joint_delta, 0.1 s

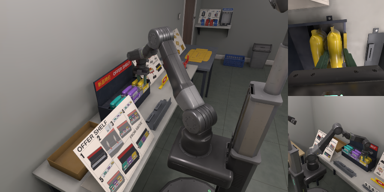R joints 33 51 61 0 67 58, 549 -390 141, 1 0 -100, -100 1 -1, 40. Torso joints 508. Base. Camera 4 684 784, 37 -75 -54, -91 -42 -4

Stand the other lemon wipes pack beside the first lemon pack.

R500509487499516501487 B500500500
